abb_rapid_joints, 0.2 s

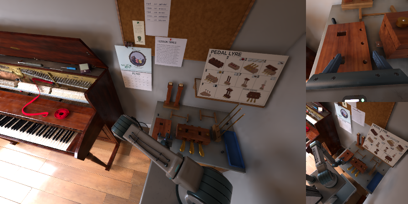R joints -72 84 -18 131 36 -63 -134, 396 180 38, 80 6 -60, 7 -100 -1, 84. Torso joints 592. Base. Camera -2 173 920, 62 18 -76, 28 -96 0
MoveAbsJ [-72.3,84.5,-17.8,131.4,35.6,-63.0,-134.2], vmax, fine, tool0;
g_MoveTo 84.2;
Set_torso [592.1];
Set_base [0.0,0.0,0.0];

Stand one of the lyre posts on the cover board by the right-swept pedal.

MoveAbsJ [-71.3,78.9,-20.8,134.9,31.1,-60.6,-134.5], vmax, fine, tool0;
